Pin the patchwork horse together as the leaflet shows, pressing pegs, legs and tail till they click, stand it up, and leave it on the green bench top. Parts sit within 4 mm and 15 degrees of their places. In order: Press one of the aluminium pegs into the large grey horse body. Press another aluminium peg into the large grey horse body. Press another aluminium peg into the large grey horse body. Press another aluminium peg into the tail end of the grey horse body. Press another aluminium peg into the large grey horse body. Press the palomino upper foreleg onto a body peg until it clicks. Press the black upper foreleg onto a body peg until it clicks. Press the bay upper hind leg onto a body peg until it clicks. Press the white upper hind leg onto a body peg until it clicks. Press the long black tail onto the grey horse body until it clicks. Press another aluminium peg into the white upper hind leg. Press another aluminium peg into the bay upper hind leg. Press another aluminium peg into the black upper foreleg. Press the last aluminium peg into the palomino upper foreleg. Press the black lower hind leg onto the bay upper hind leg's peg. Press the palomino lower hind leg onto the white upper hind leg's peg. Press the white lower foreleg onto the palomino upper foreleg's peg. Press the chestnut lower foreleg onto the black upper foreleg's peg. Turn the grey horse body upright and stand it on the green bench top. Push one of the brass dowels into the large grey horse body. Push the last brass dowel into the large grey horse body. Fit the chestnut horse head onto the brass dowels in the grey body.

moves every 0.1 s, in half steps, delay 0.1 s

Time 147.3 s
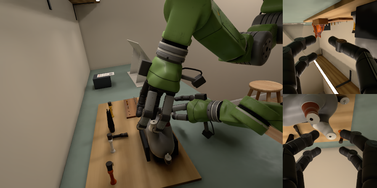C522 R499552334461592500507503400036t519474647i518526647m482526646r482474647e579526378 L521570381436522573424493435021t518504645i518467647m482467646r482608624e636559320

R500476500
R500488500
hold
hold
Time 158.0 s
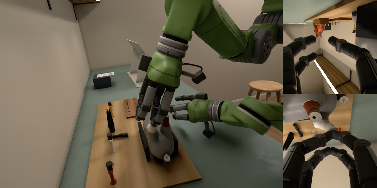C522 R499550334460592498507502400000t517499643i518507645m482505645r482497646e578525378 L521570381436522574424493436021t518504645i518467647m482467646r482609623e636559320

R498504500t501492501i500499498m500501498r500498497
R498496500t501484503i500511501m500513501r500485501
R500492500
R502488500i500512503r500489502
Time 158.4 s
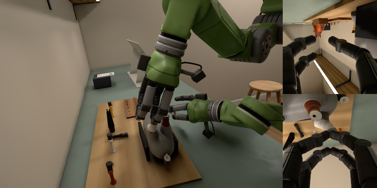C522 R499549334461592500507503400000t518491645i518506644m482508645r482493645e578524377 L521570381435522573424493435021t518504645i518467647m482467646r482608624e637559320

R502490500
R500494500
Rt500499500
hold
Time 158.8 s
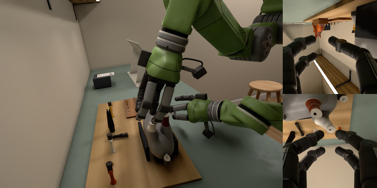C522 R500547334461592500507503400019t518483647i518518647m482518646r482482647e578523377 L521570381435522573424493435021t518504645i518467647m482467646r482608624e637559320

hold
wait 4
R496504502t500505500i500494500m500495500r500505500
R494506500
R496506500t500505500r500505500
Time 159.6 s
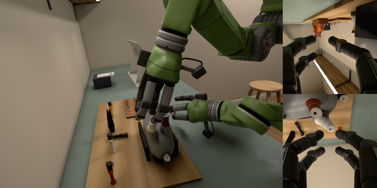C522 R499547334461592500507503400019t518483647i518518647m482518647r482483647e578523377 L521570381435522573424493435021t518504645i518467647m482467646r482608624e637559320

Rt500505500i500494500m500495500r500506500
Rt500505500i500494500m500495500r500505500
Rt500505500i500494500m500495500r500506500
Rt500505500i500494500m500495500r500506500
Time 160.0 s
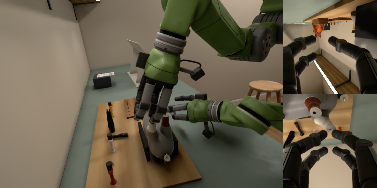C522 R499548334461592500507503400005t518489647i518510647m482512647r482489647e578523377 L521570381435522573424493435021t518504645i518467647m482467646r482608624e636559320

Rt500505500m500495500r500505500
R500504500t500501500i500498499m500499500r500502499
R500508500t500512494i500481490m500483492r500518491
R500510500t500508496i500488494m500490495r500511495
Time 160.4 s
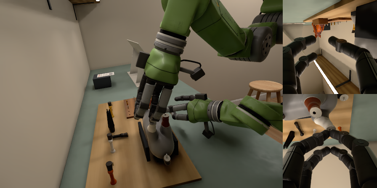C522 R499548334461592500507503400000t518493647i518507648m482508647r482494647e578523377 L521570381435522573424493435021t518504645i518467647m482467646r482608624e636559320

R500512502500502500500t500505498i500493497m500494498r500506498
R498516504500512500500t500506497i500490496m500491496r500509496
R496518504500522500500t500507497
R498516502500518500500t500508496i500489495m500489495r500511495
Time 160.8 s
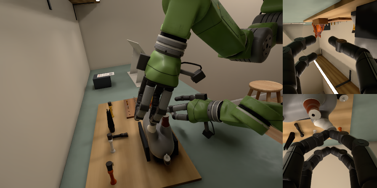C522 R499549334461592501504503400000t518493647i518505646m482507647r482495647e578524377 L521570381435522573424493435021t518504645i518467647m482467646r482608624e636559320

R500518504t500507497i500491497m500491496r500509496
R500518504502502498500
R500518506502500498500i500491497
hold
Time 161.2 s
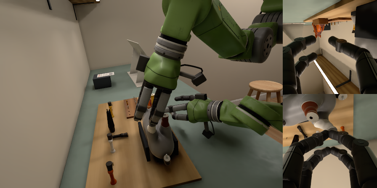C522 R498550334461592504496503400000t518493647i518504646m482507646r482495647e577523376 L521570381436522574424493436021t518504645i518467647m482467646r482608623e636559320

R498518504
hold
R498520504
R498522504
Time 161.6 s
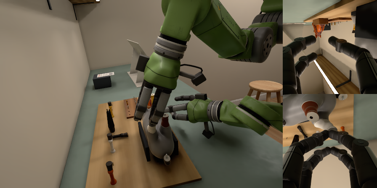C522 R498550334461592504496502400000t518493647i518504646m482507646r482495647e577523376 L521570381436522574424493436021t518504645i518467647m482467646r482608623e636559320

R498526504
R500528506
R500532506
R500534506
hold
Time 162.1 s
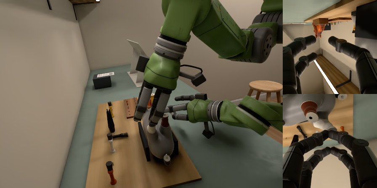C522 R498550334460592503496502400000t518493647i518504645m482507646r482495647e577523376 L521570381436522574424493436021t518504645i518467647m482467646r482608623e636559320

R497534508
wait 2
R499536508
R499540508
R499542508
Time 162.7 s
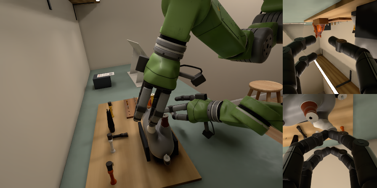C522 R498550334460592503496502400000t518493647i518504645m482507646r482495647e577524376 L521570381436522574424493436021t518504645i518467647m482467646r482608623e636559320

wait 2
R499546508
hold
R499548510
R499550510
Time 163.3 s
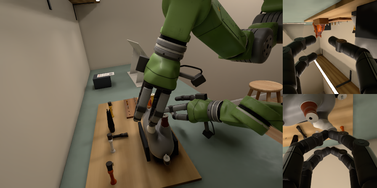C522 R498550334460592503496501400000t518493647i518504645m482507646r482495647e577524376 L521570381436522574423493436021t518504645i518467647m482467646r482609623e636559320

hold
hold
R500530506
R500514502t500504498i500496499m500495497r500505497
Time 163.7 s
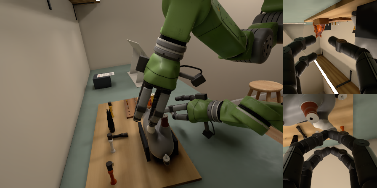C522 R498550334460592503496501400000t518493647i518504645m482507646r482495647e577524376 L521570381436522574423493436021t518504645i518467647m482467646r482609623e636559320

R500504502t500493500i500508502m500507500r500493500
R500496500t500483500i500519501m500517500r500481500
R500490500t500482500i500522501m500519500r500479500
R500488498i500524502
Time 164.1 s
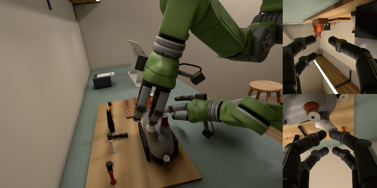C522 R498549334462592504496503400012t518483647i518511645m482515646r482486646e577523376 L521570381436522573424493435021t518504645i518467647m482467646r482609623e636559320

R500492500i500513501r500492500
R500494500i500504500
R500498502i500499500
hold
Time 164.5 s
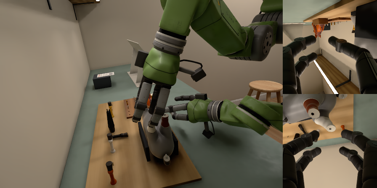C522 R498547334461592505496503400038t518474647i518528647m482526646r482474646e577522375 L521570381435522573424493435021t518504645i518467647m482467646r482608624e636559320

hold
R500500500
R500492500500498498500
R500486500498492498500
R498494502496484496500
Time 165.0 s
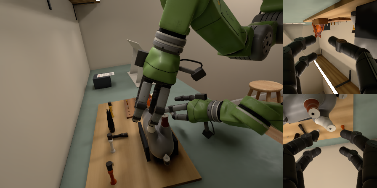C522 R498547334462592505496503400037t518474647i518527647m482527646r482474646e576521375 L521570381435522573424493435021t518504645i518467647m482467646r482608624e636559320

R498508502496476494500
R498518502496476494500
R500522502496482496500
R500526500498490498500
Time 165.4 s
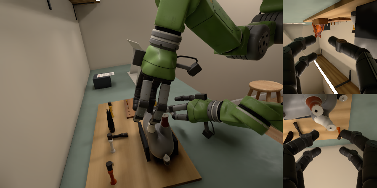C522 R498548334465594496513500401037t518474647i518527647m482527646r482474646e576522378 L521570381435522573424493435021t518504645i518467647m482467646r482608624e636559320

R500528500
R500522500500498500500
R500514502
hold
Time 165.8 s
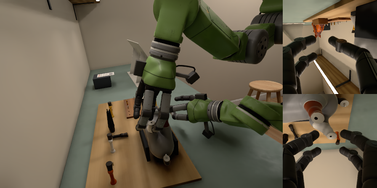C522 R498553334466594494516500401037t518474647i518527647m482527646r482474646e576524379 L521570381435522573424493435021t518504645i518467647m482467646r482608624e636559320

hold
hold
R498500498t500505500i500495500m500496500r500504500
hold
Rt500505500i500495500r500505500
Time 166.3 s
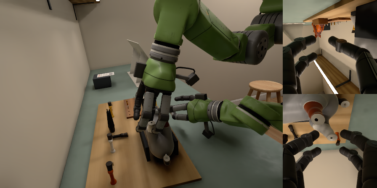C522 R498553334466594494516500401035t518475647i518526647m482526646r482474646e576525379 L521570381435522573424493435021t518504645i518467647m482467646r482608624e636559320

Rt500505500i500495500m500496500r500505500
Rt500505500i500495500m500496500r500504500
Rt500502500i500495500r500504500
Rt500499500i500495500m500496500r500504500
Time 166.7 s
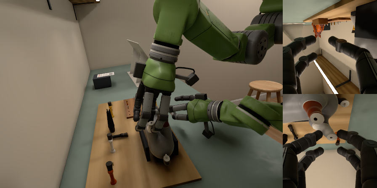C522 R498553334466594494516500401023t518481647i518520647m482521646r482480646e576525379 L521570381435522573424493435021t518504645i518467647m482467646r482608624e636559320

Ri500500499m500496501r500504501
Rm500496500r500504500
R500500500500502500500i500501500m500496500r500505500
R498500502498508498500m500495500r500506500
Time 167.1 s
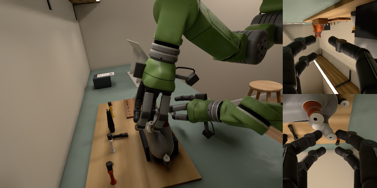C522 R498553333466594494516500401023t518479647i518519646m482517647r482484647e576525379 L521570381435522573424493435021t518504645i518467647m482467646r482608624e636559320

R496500504498514496500i500501501m500495500r500505500
R498500502498512498500m500495500r500505500
Rm500495500r500506500
R500502500500500500500m500495500r500506500
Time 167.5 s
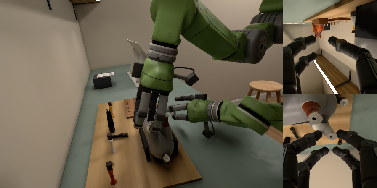C522 R498553334467594496509499400024t518479647i518520647m482512647r482490647e575524378 L521570381435522573424493435021t518504645i518467647m482467646r482608624e636559320

Rm500495500
R500500502m500495500
Rt500507498i500490497m500492496r500509496
Rt500508498i500489497m500491496r500510495
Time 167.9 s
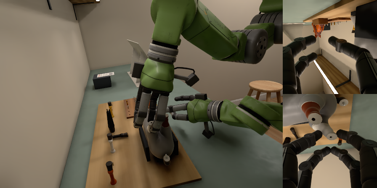C522 R498553334467594496509499400024t518479647i518520647m482508647r482494647e575524378 L521570381435522573424493435021t518504645i518467647m482467646r482608624e636559320

Rt500508497i500488496m500490495r500512494
Rt500509497i500489496m500489495r500512494
R498502500496496496500t500510497i500488496m500488494r500514494
R496502498495490492500i500487495m500486493r500515492
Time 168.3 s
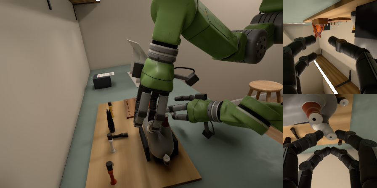C522 R498553334467594496509499400019t518482646i518516646m482507647r482495647e575524378 L521570381435522573424493435021t518504645i518467647m482467646r482608624e636559320

R496502498494492494500t500511496i500485494m500485492r500516492
Rt500512496i500484494m500484492r500517491
Rt500513495i500483493m500483491r500518490
R502500500i500482492m500482490r500519489
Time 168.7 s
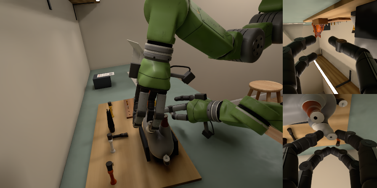C522 R497554334471595492513496401018t518482646i518516646m482507646r482496647e574523379 L521570381435522573424493435021t518504645i518467647m482467646r482609623e636559320

Rt500515495i500481492m500480490r500520489
Rt500515494i500479491m500479489r500521488
Rt500510496i500486494m500486493r500515492
Rt500502499i500497499m500497499r500504499
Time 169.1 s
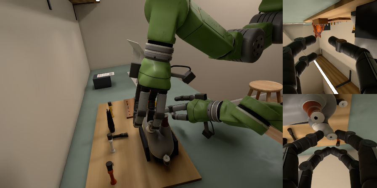C522 R497553334471595492513496401017t518482646i518516646m482506646r482496646e574523379 L521570381436522573424493435021t518504645i518467647m482467646r482609623e636559320

Rt500499500i500501500m500501500r500499500
Rt500499500i500502500m500501500r500498500
Rt500498500i500502500m500501500
Rt500498500i500502500m500502500r500498500
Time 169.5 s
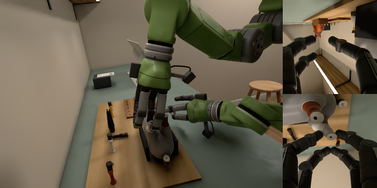C522 R497553334471595492513495401021t518480646i518518647m482508647r482494647e574523379 L521570381436522573424493435021t518504645i518467647m482467646r482608623e636559320

Rt500493500i500507500m500509500r500491500
Rt501488500i500510500m500517500r500482500
Rt501491500i500507500r500482500
Rt500497500i500503500
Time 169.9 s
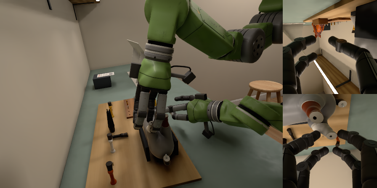C522 R497554334471595492513495401034t518474646i518523647m482515647r482487647e574523379 L521570381435522573424493435021t518504645i518467647m482467646r482608623e636559320

Rt500503500
Rt500504500m500502500
Rt500503500
hold
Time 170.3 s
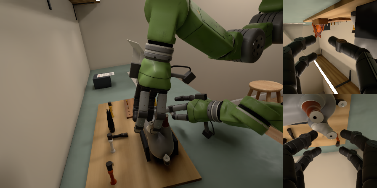C522 R497554334471595492513495401039t518472647i518527647m482526647r482474647e574523379 L521570381435522573424493435021t518504645i518467647m482467646r482608623e636559320

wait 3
R500494500
R500486500
R500476500
R500472500
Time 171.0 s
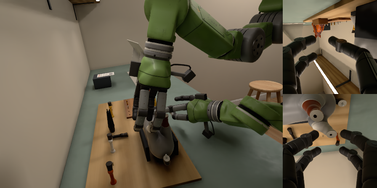C522 R497552334471595492513495401037t518473647i518527647m482526647r482474647e574523379 L521570381435522573424493435021t518504645i518467647m482467646r482608623e636559320

R500480498
R502492498
hold
hold
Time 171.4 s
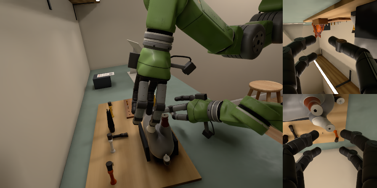C522 R498548333471595492513495401037t518473647i518527647m482526647r482474647e573520378 L521570381435522573424493435021t518504645i518467647m482467646r482608623e636559320

Rt500501500i500499500m500498500r500502500
R502502500t500505500i500495500m500495500r500506500
hold
Rt500505500i500495500m500495500r500506500
Rt500505500i500495500m500495500r500506500
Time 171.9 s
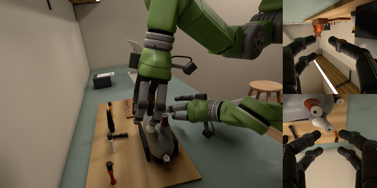C522 R498548333471595492513495401029t518478646i518523647m482522647r482479647e573521378 L521570381435522573424493435021t518504645i518467647m482467646r482608623e636559320

Rt500505500i500495500m500495500r500506500
Rt500505500i500495500m500495500r500506500
Rt500505500i500495500m500495500r500506500
Rt500505500i500495500m500495500r500506500
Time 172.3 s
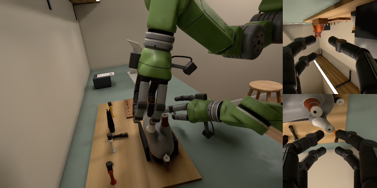C522 R498548333471595492513495401018t518483646i518517647m482517647r482485647e573521378 L521570381435522573424493435021t518504645i518467647m482467646r482608623e636559320

Rt500505500i500495500m500495500r500506500
Rt500505500i500495500m500494500r500506500
Rt500505500i500495500m500494500r500506500
Rt500505500i500495500m500494500
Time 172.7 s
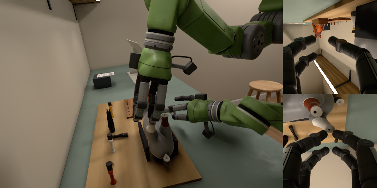C522 R498548333471595492513495401006t518490646i518512647m482511647r482492647e573521378 L521570381435522573424493435021t518504645i518467647m482467646r482608623e636559320

Rt500505500i500495500m500494500
R500504502t500504500i500495500r500502499
R500508502t500504498i500493497m500492496r500509496
R500510500t500518490i500473484m500472483r500528483
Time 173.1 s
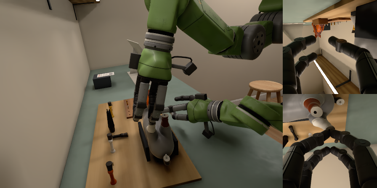C522 R498549333471595492513495401000t518494647i518508647m482507648r482494648e573521378 L521570381435522573424493435021t518504645i518467647m482467646r482608623e636559320

R500512500t500524485i500466477m500464476r500536476
R500512500500508500500t500517491i500475486m500474485r500527484
R500512502500518500500t500518490i500472483m500471482r500529482
R498514502500524500500t500531477i500455462m500455460r500545460
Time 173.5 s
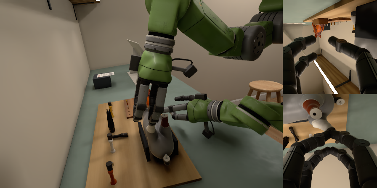C522 R498550333471595492509495401000t518496645i518506646m482505646r482495647e573522378 L521570381436522573424493435021t518504645i518467647m482467646r482608623e636559320

R498516504502524500500t501537468i500449448m500449446r500551445
R500516504502514498500r500551446
R500518504t501536469i500449449m500449447
R500518506500502500500t500536470m500449448
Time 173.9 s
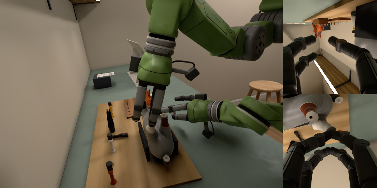C522 R498550334470595496496495400000t519498644i518506645m482504646r482496646e573521377 L521570381436522573424493436021t518504645i518467647m482467646r482608623e636559320

hold
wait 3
R498522506
R498524506
R497528508
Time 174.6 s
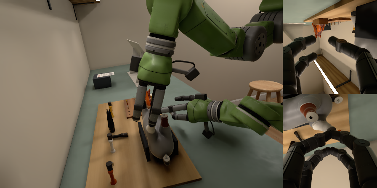C522 R498550334470595496496494400000t518498644i518506645m482504646r482496646e573522377 L521570381436522574424493436021t518504645i518467647m482467646r482608623e636559320

R497532508
R499534508
Ri500449450
hold
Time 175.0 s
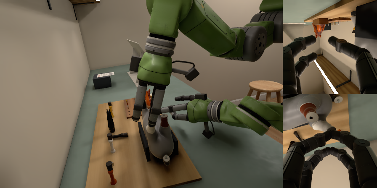C522 R498550334469595495496494400000t518498644i518507645m482504646r482496646e573522378 L521570381436522574424493436021t518504645i518467647m482467646r482609623e636559320

R497534508
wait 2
R497536508
R497540510
R499542510t500535471
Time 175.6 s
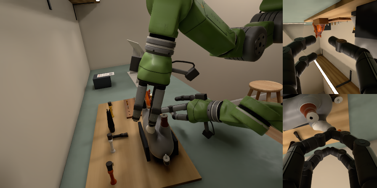C522 R498550334470595495496493400000t518498644i518507645m482504646r482496646e573522378 L521570381436522574423493436021t518504645i518467647m482467646r482609623e636559320

hold
R499544508
hold
hold
R500528504t500534472i500449452m500450449r500550448e508500501 Le506504498
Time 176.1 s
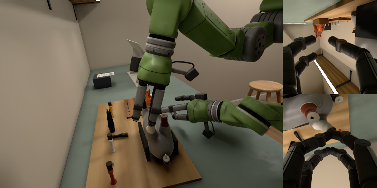C522 R497550334469595495496493400000t518499643i518507645m482504646r482496646e573523378 L521570381436522574423493436021t518504645i518467647m482467646r482609623e636559320

R500512500t500523483i500460469m500461467r500539466e504494498
R498504498t500497498i500490493m500492492r500508492
R498496498t500478502i500516501m500518500r500481500
R500490500t500477503i500520502m500521501r500478501
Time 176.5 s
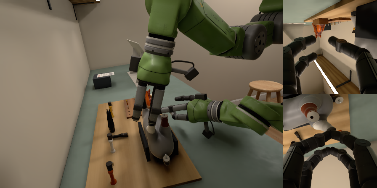C522 R498550334471595496495495400000t518497644i518506645m482505645r482495645e573521377 L521570381436522574424493436021t518504645i518467647m482467646r482609623e636560320

R500484500m500520503
R502484500i500512502
R500484500
R498484500
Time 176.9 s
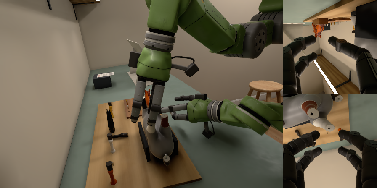C522 R498547334470595497496495400034t518474647i518524646m482525646r482475646e573519377 L521570381435522573424493435021t518504645i518467647m482467646r482608623e636560320

R498482502
R500488502
R500494500
R500498500
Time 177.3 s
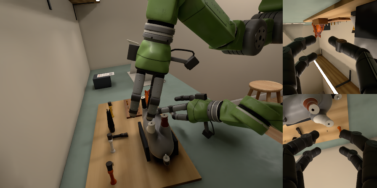C522 R497544334470595497496495400037t518474647i518526647m482526647r482474646e573517377 L521570381435522573424493435021t518504645i518467647m482467646r482608623e636560320

hold
hold
R498488504500496500500t500503500i500497500m500497500r500502500
R495478508502490500500t500505500i500495500m500495500r500505500
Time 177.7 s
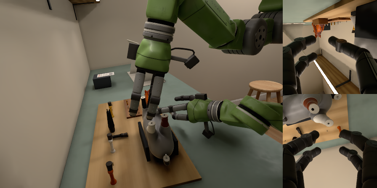C522 R497544334470595497496495400037t518474647i518526647m482526647r482474646e573517376 L521570381435522573424493435021t518504645i518467647m482467646r482608623e636560320

R484490521504474500500i500495500
R471510534504458498500t500504499i500494499m500494499r500506499
R462522545504444498500t500516494i500477491m500477491r500522492
R458526551506436500500t500501500i500499500m500499500r500501500
